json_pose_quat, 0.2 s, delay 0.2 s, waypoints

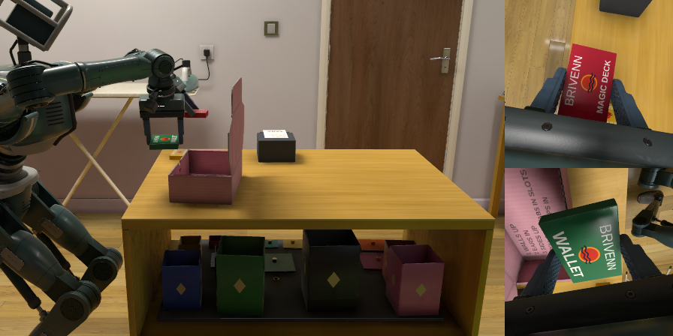R 491 -211 145, -2 23 -97, -99 -14 -1, 72. L 494 197 145, 64 1 -77, 0 -100 -1, 56. Base. Camera 810 -1553 483, -6 95 -29, 100 7 0
{"right": {"position": [0.491, -0.211, 0.145], "rotation": [0.081, -0.751, 0.650, 0.086], "gripper": 0.072}, "left": {"position": [0.494, 0.197, 0.145], "rotation": [0.004, -0.941, 0.004, -0.338], "gripper": 0.056}, "base": [0.000, 0.000, 0.000]}

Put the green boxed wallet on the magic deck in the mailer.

{"right": {"gripper": 0.068}, "left": {"gripper": 0.053}, "base": [0.005, -0.064, 0.001]}
